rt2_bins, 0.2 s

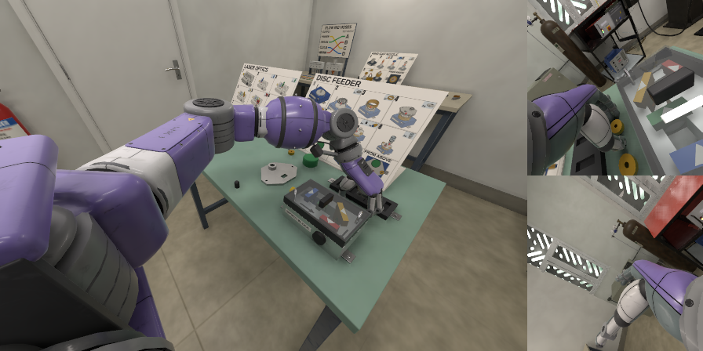R 454 -298 496, 96 27 5, 28 -95 -11, 96, tips 15 -12 123, 21 106 124, 4 106 125, -13 107 122. L 561 159 16, 1 0 -100, -6 100 0, 40, tips 15 -19 124, 23 -74 125, 7 -74 125, -10 -41 65. Base. Head 49 37. Camera 169 66 375, 52 60 -61, 76 -65 0

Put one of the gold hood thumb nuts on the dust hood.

0 128 128 128 128 128 128 0 128 128 128 128 128 128 128 128 128 128 128 128 128 128 133 128 128 128 148 128 128 128 128 128 128 128 128 128 128 129 129 128 128 128 128 128
